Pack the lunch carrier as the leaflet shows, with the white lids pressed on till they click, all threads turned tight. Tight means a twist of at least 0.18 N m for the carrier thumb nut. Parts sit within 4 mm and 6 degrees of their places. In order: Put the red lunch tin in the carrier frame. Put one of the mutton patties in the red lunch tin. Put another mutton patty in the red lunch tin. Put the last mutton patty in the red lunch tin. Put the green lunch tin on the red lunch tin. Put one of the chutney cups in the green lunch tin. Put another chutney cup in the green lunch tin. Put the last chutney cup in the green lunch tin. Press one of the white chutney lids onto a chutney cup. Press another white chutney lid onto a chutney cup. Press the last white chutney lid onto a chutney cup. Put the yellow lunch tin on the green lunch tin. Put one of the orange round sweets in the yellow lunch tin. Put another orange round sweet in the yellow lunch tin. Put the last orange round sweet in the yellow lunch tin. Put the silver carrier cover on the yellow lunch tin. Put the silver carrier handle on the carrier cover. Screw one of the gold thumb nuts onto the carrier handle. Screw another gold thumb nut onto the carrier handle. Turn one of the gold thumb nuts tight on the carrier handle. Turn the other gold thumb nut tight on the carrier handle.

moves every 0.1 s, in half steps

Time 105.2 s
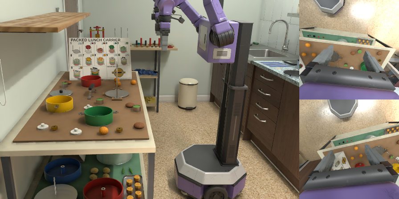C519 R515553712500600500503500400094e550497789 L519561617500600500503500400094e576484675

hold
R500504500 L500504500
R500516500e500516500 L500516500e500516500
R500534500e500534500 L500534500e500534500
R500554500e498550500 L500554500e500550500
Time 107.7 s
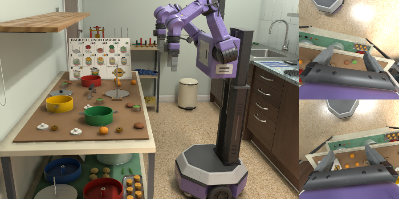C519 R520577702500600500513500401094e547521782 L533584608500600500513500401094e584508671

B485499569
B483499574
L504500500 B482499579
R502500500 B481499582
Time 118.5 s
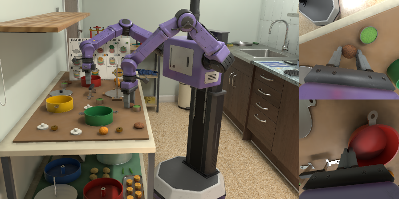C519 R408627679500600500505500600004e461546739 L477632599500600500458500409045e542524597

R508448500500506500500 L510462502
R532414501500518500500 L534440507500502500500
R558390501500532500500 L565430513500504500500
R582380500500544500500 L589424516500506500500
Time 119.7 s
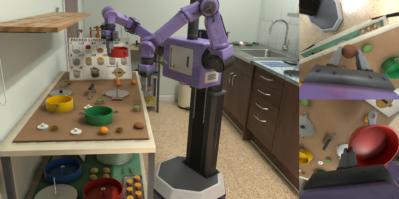C519 R444576678499600499572501570004e472543754 L499611603500600500453500412045e567506599

R545404422502576498500
R507432394500576498500
R477464377500570500500
R457512376498560500500
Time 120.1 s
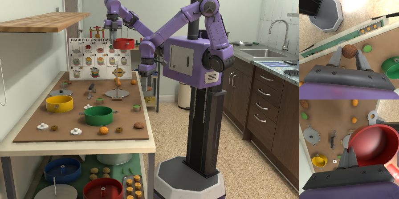C519 R448562663500600500594500533004e469532740 L499611603500600500453500412045e567506599

R451556388498548500500
R462600420498534500500e463524440
R476624453
R491622480498508500500
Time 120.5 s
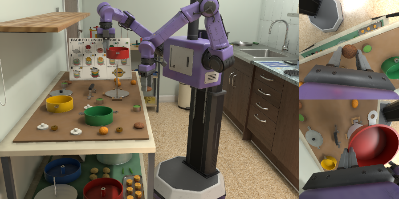C519 R441575647499600501599501510004e463533727 L499611603500600500453500412045e567506599

R498602494
R500564500
hold
hold
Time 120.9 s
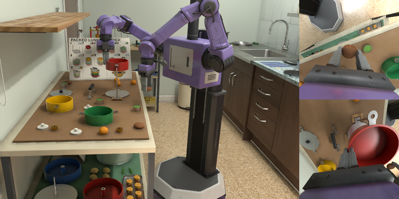C519 R441589646499600500600501509004e460539728 L499611603500600500453500412045e567506599

R502500500
hold
R500500500500500498500
R498506498
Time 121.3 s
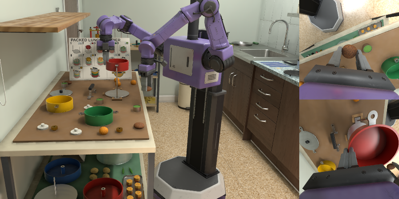C519 R441589646499600500600501509004e460539728 L499611603500600500453500412045e567506599

R498514498500500496500
R498522498
R500526500
R500520500
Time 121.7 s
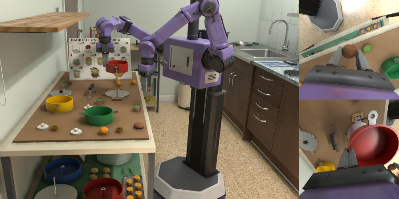C519 R441592646501600500600499509004e459540728 L499611603500600500453500412045e567506599

hold
hold
hold
R502522500
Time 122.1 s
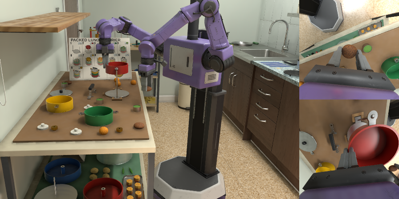C519 R441594646501600500600499509004e459541728 L499611603500600500453500412045e567506599

R502546500
R500574502
R500584500
R500592500
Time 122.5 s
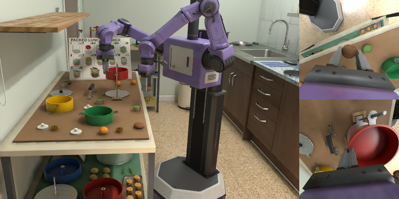C519 R441604646501600500600499509004e457545728 L499611603500600500453500412045e567506599

R502592500
R502590500
R502582500
R500564500
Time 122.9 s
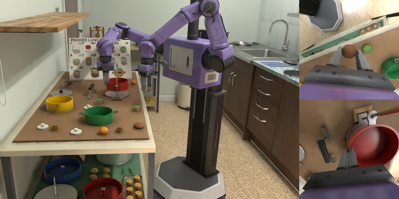C519 R441620646501600500600499509004e455551728 L499611603500600500453500412045e567506599

R500544500500498500500
R502524502
hold
hold
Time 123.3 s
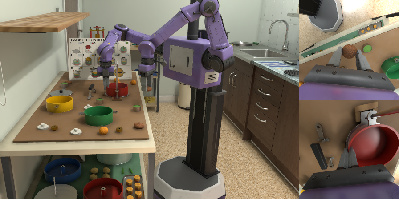C519 R441625646501600500600499510004e454553727 L499611603500600500453500412045e567506599

R500500500
hold
R500502500500500500516
hold
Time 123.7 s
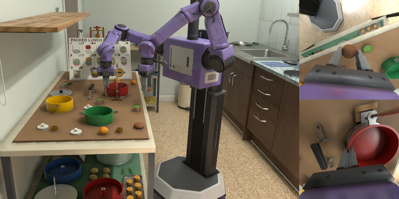C519 R441625646501600500600499510016e454553727 L499611603500600500453500412045e567506599

hold
hold
R500494500
R500474500
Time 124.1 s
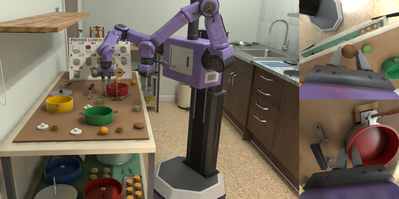C519 R441626646501600500600499510020e454553727 L499611603500600500453500412045e567506599

R498448500
R490410506
R475386517
R444398540
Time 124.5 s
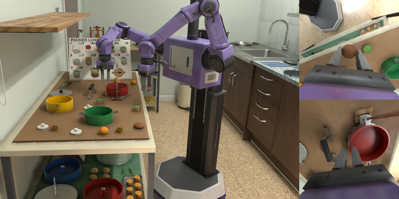C519 R439613647501600500600499510020e456548729 L499611603500600500453500412045e567506599

R413434564
R387482583
R376514591502500500539
R374532592
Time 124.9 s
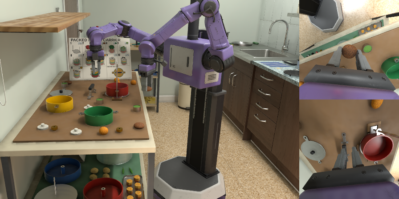C519 R423606659501600499600499510025e458548735 L499611603500600500453500412045e567506599

R374538592
R376538591
R374538592500502502500
R374538592
